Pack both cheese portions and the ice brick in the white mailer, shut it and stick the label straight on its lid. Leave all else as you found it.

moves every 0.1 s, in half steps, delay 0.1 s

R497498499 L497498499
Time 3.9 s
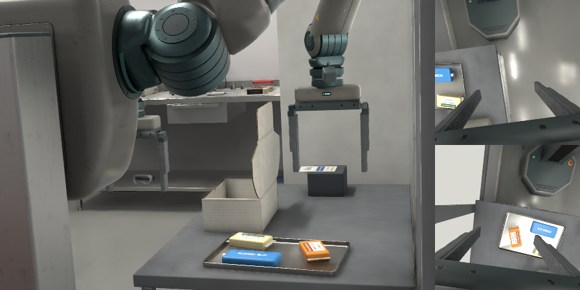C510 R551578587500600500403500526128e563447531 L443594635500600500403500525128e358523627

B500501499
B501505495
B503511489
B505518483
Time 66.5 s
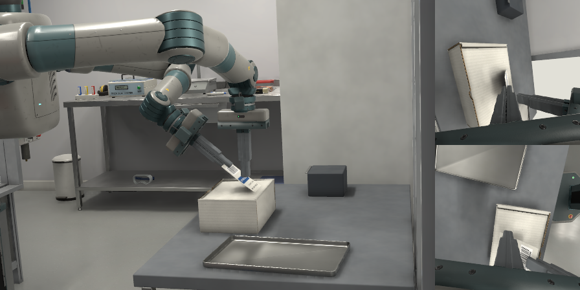C510 R510600681499600500404499528000e475505606 L499596695573564478562423482000e461529790

R516522554501500497500 L477554504
R513516543 L483552501
R508510527 L489536500
L493520499
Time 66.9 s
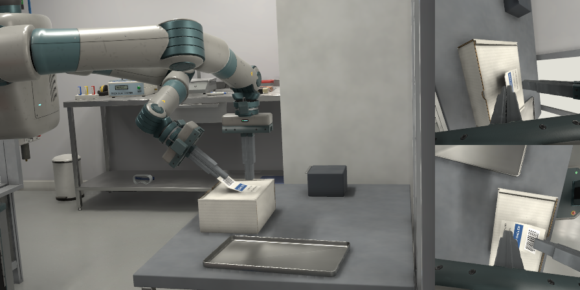C510 R513603690499600500404499528000e474509617 L496605696574564478562423482000e460535790

hold
hold
R497498499
hold
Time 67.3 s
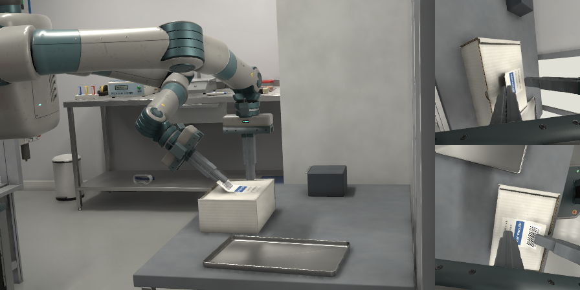C510 R513604691500600501404500528000e474510619 L495607696573564478562423482000e459537790

hold
hold
R497516499
R499534498
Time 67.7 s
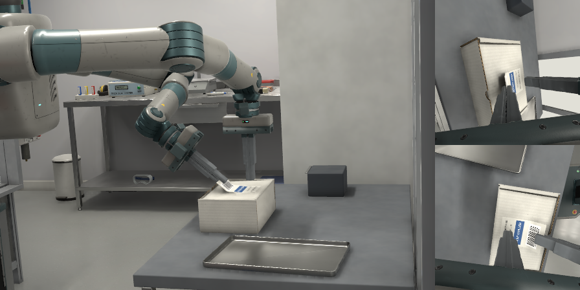C510 R513604691500600501404500528000e474510619 L495607696573564478562423482000e459537790

R499546498
R497544499 L497496499500500500513
R497530499499500498500 L497492499
L496488500
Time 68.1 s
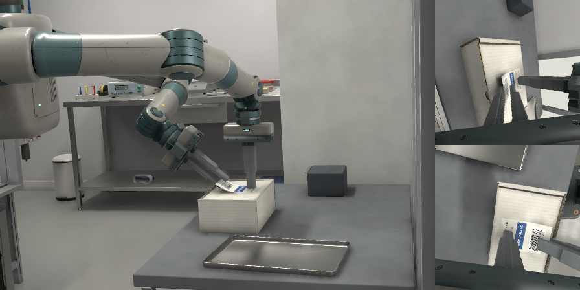C510 R514611691500600500404500528000e474515620 L495606696573564478562424482013e459537790

R497508497 L487480501502498499500
L478476505
L474470510
R495506498 L473470519500500500507
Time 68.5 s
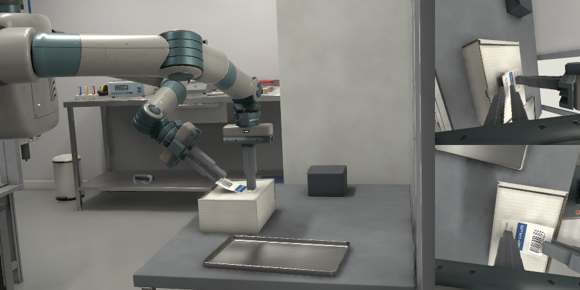C510 R514611691501600500404501528000e474515621 L493603697574564479562423482013e459536790

R489496500 L490472540
R477486504 L507474565500500500516e453454572
R452484511e501482497 L527474593e429438596
R435490516e501480497 L536470613500500500509e407428610
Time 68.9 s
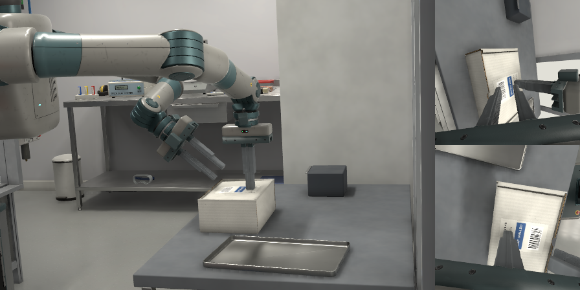C510 R511610692501600500404501528000e474514620 L493600705574564479562424482029e453531799

R442504513 L543468628e389426614
R461518507 L544466631500500500510e381430607
R483518501 L548466634e376436598
R493510499 L549468632500500500508e381442582
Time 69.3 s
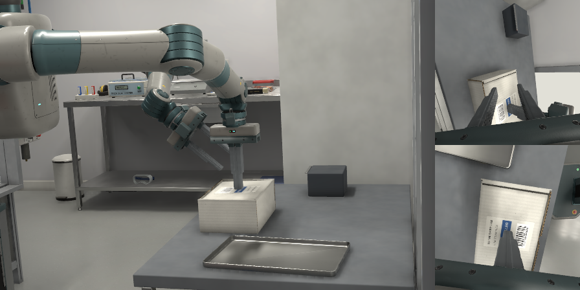C510 R504611694501600500404501528000e474512620 L499596723573565479562424482048e440522812

R489496500 L547470628
R477486504 L543472619500500500504
R454484510 L535474601
R437490516 L527478578
